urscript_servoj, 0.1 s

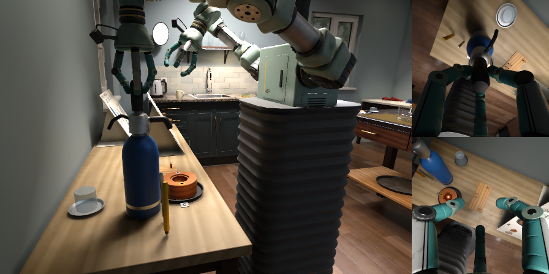R joints 138 34 -106 126 -108 79 -13, 456 -89 400, 55 17 -82, -5 -97 -23, 60, tips 0 -38 146, 33 19 147, -33 19 147. L joints 116 24 -107 64 -105 117 -28, 595 193 343, 0 -1 -100, 90 -45 0, 26, tips 0 21 146, 19 -10 146, -17 -10 146. Torso joints 434. Base. Camera 587 851 391, -24 -93 -26, -97 25 1
servoj([2.4073, 0.5960, -1.8568, 2.1964, -1.8783, 1.3811, -0.2281]) # right
rq_move(148) # right
set_thumb([0.000, -0.038, 0.146]) # right
set_index([0.033, 0.019, 0.147]) # right
set_middle([-0.033, 0.019, 0.147]) # right
servoj([2.0270, 0.4218, -1.8661, 1.1145, -1.8397, 2.0429, -0.4951]) # left
rq_move(209) # left
set_thumb([0.000, 0.021, 0.146]) # left
set_index([0.019, -0.010, 0.146]) # left
set_middle([-0.017, -0.010, 0.146]) # left
set_torso([0.434])
set_base([0.000, 0.000, 0.0000])

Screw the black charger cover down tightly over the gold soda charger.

servoj([2.4064, 0.5953, -1.8573, 2.1947, -1.8785, 1.3807, -0.2291]) # right
rq_move(149) # right
set_thumb([0.000, -0.037, 0.146]) # right
set_index([0.032, 0.018, 0.147]) # right
set_middle([-0.032, 0.019, 0.147]) # right
servoj([2.0220, 0.4243, -1.8743, 1.1228, -1.8292, 2.0258, -0.6451]) # left
rq_move(238) # left
set_thumb([0.000, 0.007, 0.140]) # left
set_index([0.003, -0.002, 0.138]) # left
set_middle([-0.004, -0.002, 0.138]) # left
set_base([0.000, 0.000, -0.0002])
